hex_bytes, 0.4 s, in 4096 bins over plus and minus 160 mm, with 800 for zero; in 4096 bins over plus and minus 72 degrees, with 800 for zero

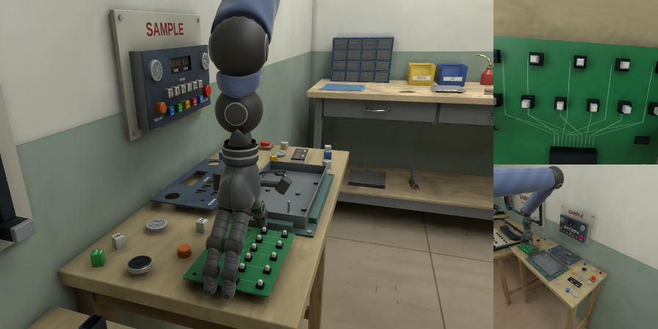R -13 384 581, 1 100 -2, -33 -2 -95, 152, tips 0 -113 162, 15 111 164, -15 111 164. Base. Camera 404, -1 34 94, 100 2 0

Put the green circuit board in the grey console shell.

8047F8826800800800000800800800800800800800800800800800800
